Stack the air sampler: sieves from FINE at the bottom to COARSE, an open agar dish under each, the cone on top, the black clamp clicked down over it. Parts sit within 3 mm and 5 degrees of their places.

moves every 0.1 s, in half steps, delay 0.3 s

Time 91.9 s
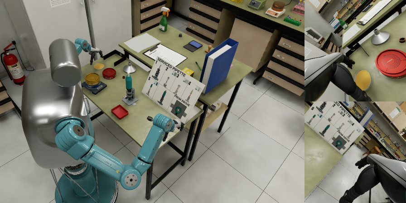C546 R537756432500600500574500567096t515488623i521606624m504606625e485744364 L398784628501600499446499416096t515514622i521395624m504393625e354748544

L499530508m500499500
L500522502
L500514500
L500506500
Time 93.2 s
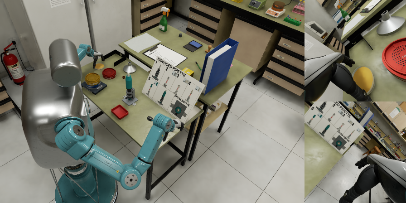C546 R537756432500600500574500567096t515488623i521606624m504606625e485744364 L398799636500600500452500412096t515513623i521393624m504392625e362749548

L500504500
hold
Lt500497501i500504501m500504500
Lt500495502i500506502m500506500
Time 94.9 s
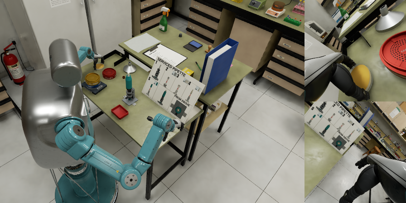C546 R537756432500600500574500567096t515488623i521606624m504606625e485744364 L398804636500600500452500412083t515503624i521405625m504405625e363750548

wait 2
L500488498
L500474496
L501454486500504500500
L500436472500508500500
L500426448498516500500
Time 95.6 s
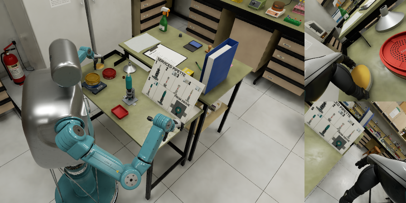C546 R537756433500600500574500567096t515488623i521606624m504606625e485744364 L398803636500600500452500412082t515502625i521405625m504405625e363750548

L501424428498524500500
L502430416498528500500
L500436412498528500500
L501440408498526500500
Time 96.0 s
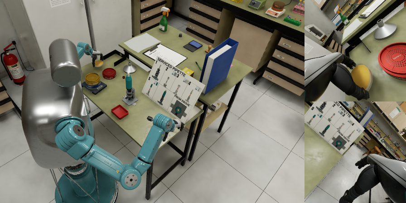C546 R537756433500600500574500567096t515488623i521606624m504606625e485744364 L398790630500600500447500415082t515502625i521405625m504405625e356750545

L501444404498524500500
L501456398498524500500
L500470394498524500500
L500486394498524500500
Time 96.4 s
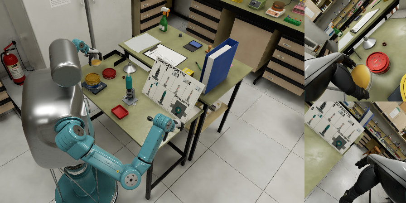C546 R537756432500600500574500567096t515488623i521606624m504606625e485744364 L399776611500600501431500427082t515502625i521405625m504405625e346750536

L499500400498522500500
L500518420498516500500
L500528444498510500500
L502530470
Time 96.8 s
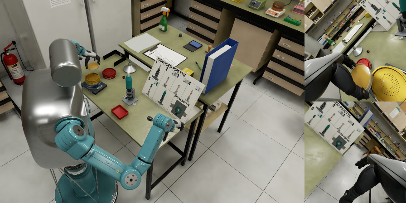C546 R537756432500600500574500567096t515488623i521606624m504606625e485744364 L399768589500600501420501440082t515502625i521405625m504405625e339752525

L501528486
L500522494
L500514498498500500500
L500506500
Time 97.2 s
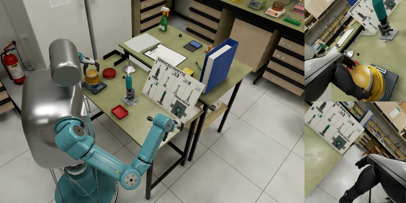C546 R537756432500600500574500567096t515488623i521606624m504606625e485744364 L399773576500600501415500447082t515502625i521405625m504405625e336755515

hold
hold
hold
L500502500e506506496
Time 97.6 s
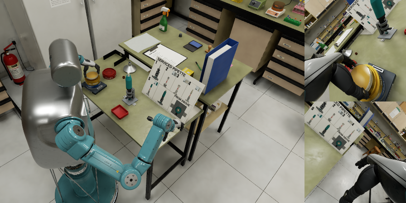C546 R537756432500600500574500567096t515488623i521606624m504606625e485744364 L399776575500600500415500447082t515502625i521405625m504405625e337755513

L498506500
L498510500
L500512500
L502512500
L500512498
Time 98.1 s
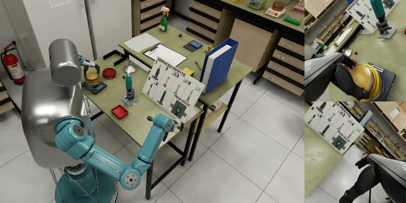C546 R537756432500600500574500567096t515488623i521606624m504606625e485744364 L399777575500600500415500447082t515502625i521405625m504405625e338756512

L500510500
L500508500
L500508500
L500500500500500500500
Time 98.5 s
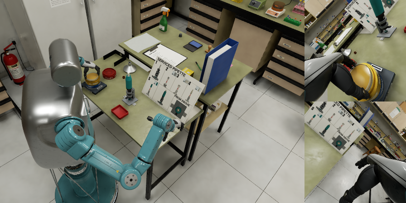C546 R537756432500600500574500567096t515488623i521606624m504606625e485744364 L399780575500600500415500447082t515502625i521405625m504405625e338757511

hold
hold
hold
hold
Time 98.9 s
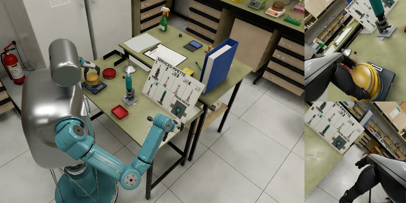C546 R537756432500600500574500567096t515488623i521606624m504606625e485744364 L399780575500600500415500447082t515502624i521406625m504405625e338757510

hold
Lt500487501i500509501m500505500
L498498500t500494500i500504500m500502500
Lt500501500i500499500m500499500
hold
Lt500501500i500498500m500498500
Lt500501500i500498500m500498500
Lt500504500i500496500m500496500
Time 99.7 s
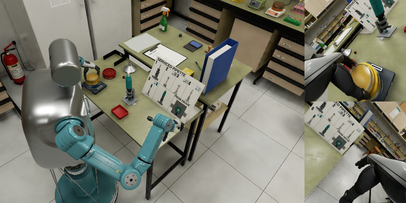C546 R537756432500600500574500567096t515488623i521606624m504606625e485744364 L399780575500600500415500447084t515503624i521405625m504405625e338757510

Lt500509499i500492499m500490500
Lt500513495i500487496m500486497
Lt500514493i500484492m500483493
Lt500512493i500487492m500487493
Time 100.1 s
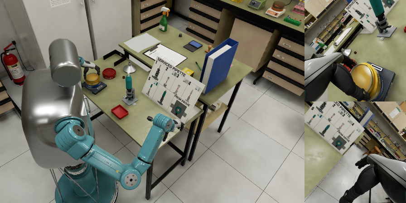C546 R537756432500600500574500567096t515488623i521606624m504606625e485744364 L399780575500600500415500447089t515506624i521401625m504402625e338757510

Lt499507496
Lt498504498
Lt498502498
Lt501500499
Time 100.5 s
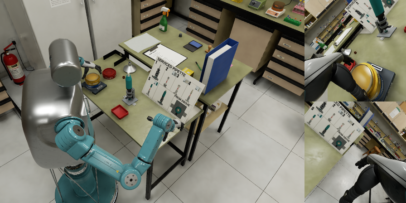C546 R537756432500600500574500567096t515488623i521606624m504606625e485744364 L399780575500600500415500447096t515522618i521385618m504384619e338757510

L502490500
L504478502t502500500
L509462515
L520454530500498500500
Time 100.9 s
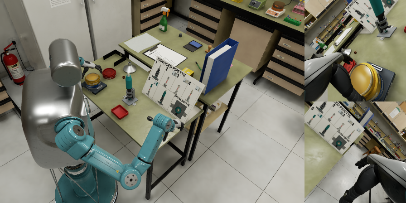C546 R537756432500600500574500567096t515488623i521606624m504606625e485744364 L399780575500600500415500447096t513526616i521382616m504381618e338757510

L534462553500494500500
L549476574500490498500
L556492584502490498500
L556510584502492498500
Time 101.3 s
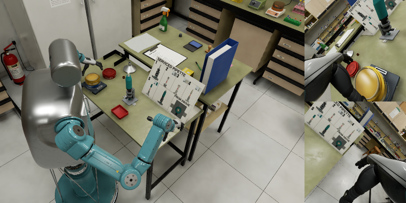C546 R537756432500600500574500567096t515488623i521606624m504606625e485744364 L401773578500600500415500447096t515525616i521382616m504381618e338755518

L553530578502488498500
L549550572502484498500
L542564559504480498500
L533572544504476496500
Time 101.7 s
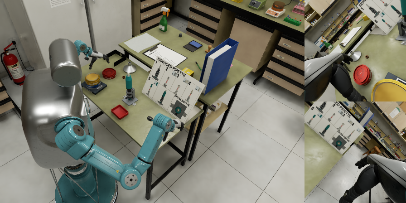C546 R537756432500600500574500567096t515488623i521606624m504606625e485744364 L412771595501600500419501441096t515525616i521381616m504381618e347752535

L520566526502482498500
L511554511502492498500
L506540502
L502530500502498500500
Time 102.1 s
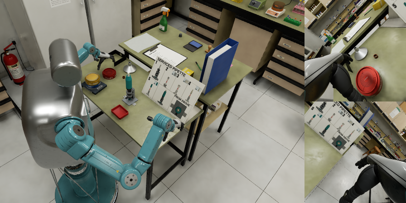C546 R537756433500600500574500567096t515488623i521606624m504606625e485744364 L421783608502600502428502430096t515525616i521381616m504381618e356754540

L500520500
L500512500
L500506500
hold
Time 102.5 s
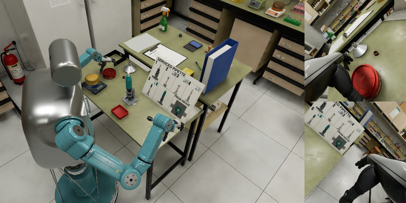C546 R537756432500600500574500567096t515488623i521606624m504606625e485744364 L423792610502600502431503427096t515525616i521381616m504381618e359757538

hold
L500506500
L500514500
L502524500
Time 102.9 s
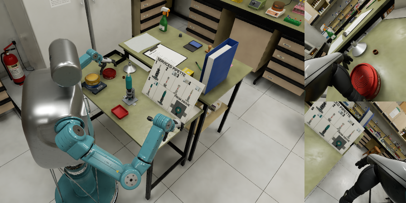C546 R537756432500600500574500567096t515488623i521606624m504606625e485744364 L423794610502600503431503427096t515525616i521381616m504381618e359757538

L502534500
L502538500
L500536500
L500528500
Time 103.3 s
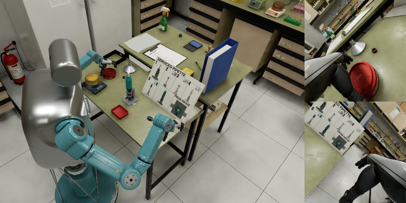C546 R537756432500600500574500567096t515488623i521606624m504606625e485744364 L423798610502600503432503427096t515525616i521381616m504381618e359758537

L500518500
L500508500
hold
hold
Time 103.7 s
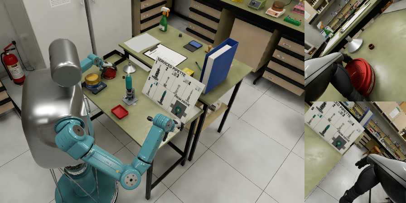C546 R537756432500600500574500567096t515488623i521606624m504606625e485744364 L423804610502600503431503427096t515525616i521381616m504381618e361759536

Lt500495503i500504503m500505504
hold
Li500504503m500506503
Lt500498501i500505503m500507503
Lt500498501i500499500m500506503
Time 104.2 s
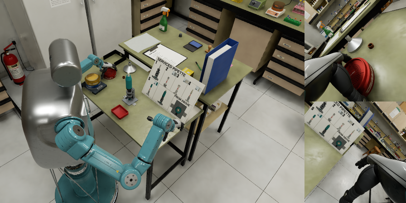C546 R537756432500600500574500567096t515488623i521606624m504606625e485744364 L423805610502600503431503427096t515524616i521382617m504382619e361759535

Lt500498501i500499499m500505503
Lt500498501m500504502
Lt500496502m501500500
Lt500495503
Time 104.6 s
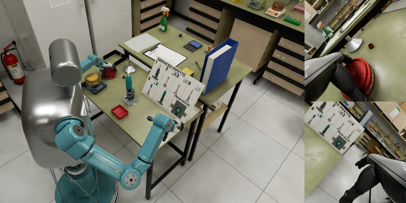C546 R537756432500600500574500567096t515488623i521606624m504606625e485744364 L423805610502600503432504427096t515519619i521385619m504391624e361759535

Lt500496502i500502501m500502501
Lt500489503i500507503m500507502
Lt500480504i499513505m500512502
Lt500478503i499513504m500513501
Lt500481504i499512504m500514502
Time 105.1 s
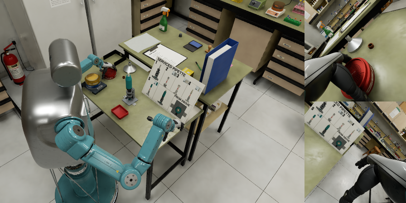C546 R537756432500600500574500567096t515488623i521606624m504606625e485744364 L423805610502600503432503427096t515517621i521385618m504389624e361759535

Lt500482503
Li500510503
Lt499481503
L498498500
L500490500
L498470498500502500500
L496446496500504500500
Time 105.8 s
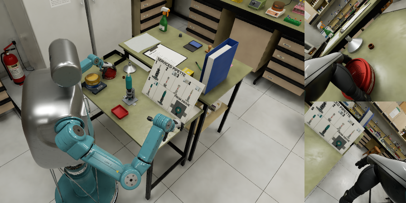C546 R537756432500600500574500567096t515488623i521606624m504606625e485744364 L423805610502600503431504427096t516511622i521390620m504392625e361759536

L491424491500510500500
L483410485500520500500
L476406472500526500500
L469408464498526500500t499483503m501515501
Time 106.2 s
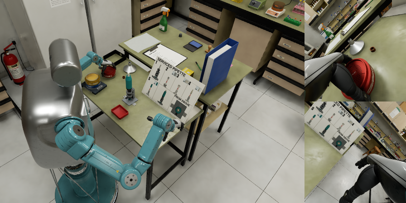C546 R537756433500600500574500567096t515488623i521606624m504606625e485744364 L422797609502600503430503429096t516511622i521390620m504392625e359758536

L463418453498520502500e465482491
L458428441498516502500
L453446430500510500500
L448466420500506500500
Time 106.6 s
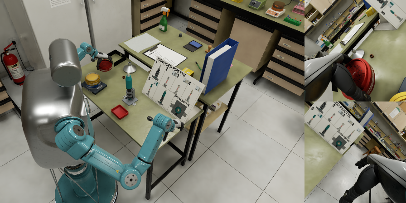C546 R537756433500600500574500567096t515488623i521606624m504606625e485744364 L417777603503600502419503442096t516511622i521390620m504392625e350751539

L448488418
L451506422
L460520437
L473530456498500502500
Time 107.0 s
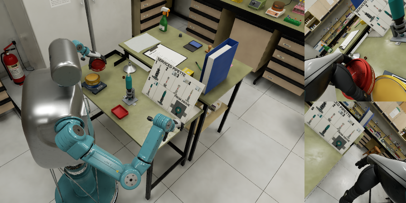C546 R537756432500600500574500567096t515488623i521606624m504606625e485744364 L406767587502600503415504448096t516511623i522390620m504391625e342751530

L486532475
L493528489t498485502m501517502
L496520496
L498514498
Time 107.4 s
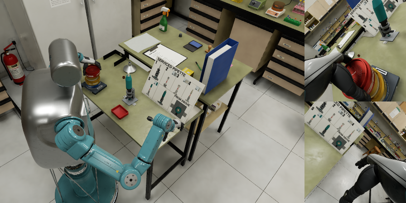C546 R537756432500600500574500567096t515488623i521606624m504606625e485744364 L399772575502600502415503448096t516510623i522389620m504390625e336754514

L500508498
hold
hold
hold
